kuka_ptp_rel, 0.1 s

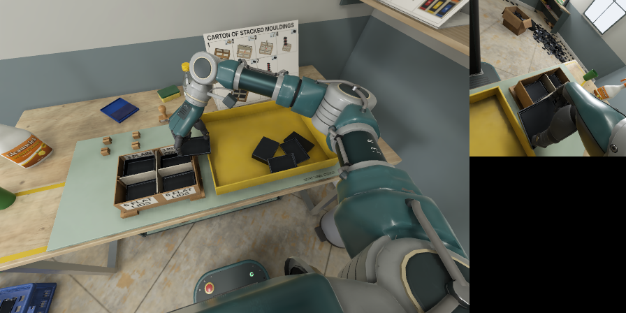R joints 78 31 -78 89 112 -78 -63, 488 15 139, 0 -1 -100, -47 88 -1, 57, tips 16 -5 124, 12 91 125, 6 44 74, -10 40 66, -21 39 60. Torso joints 649. Base. Camera 123 -21 579, 55 -15 -83, -26 -97 0

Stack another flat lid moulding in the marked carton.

PTP_REL {A1 0.09, A2 -3.02, A3 -0.29, A4 -0.19, A5 -1.32, A6 0.79, A7 1.90}
GRIP(68.2)
